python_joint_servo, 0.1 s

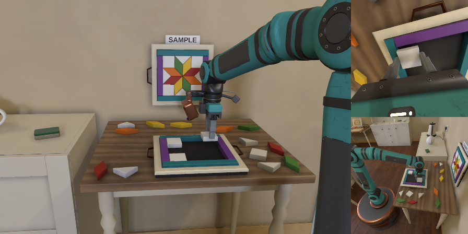R joints 8 2 108 0 70 -80, 656 -84 64, 0 0 -100, -95 32 0, 53. Base. Camera -121 414 424, 86 -39 -31, -41 -91 1
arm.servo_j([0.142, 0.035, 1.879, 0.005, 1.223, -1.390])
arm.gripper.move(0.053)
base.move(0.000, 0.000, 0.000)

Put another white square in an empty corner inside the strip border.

arm.servo_j([0.142, 0.035, 1.887, 0.005, 1.215, -1.390])
arm.gripper.move(0.043)
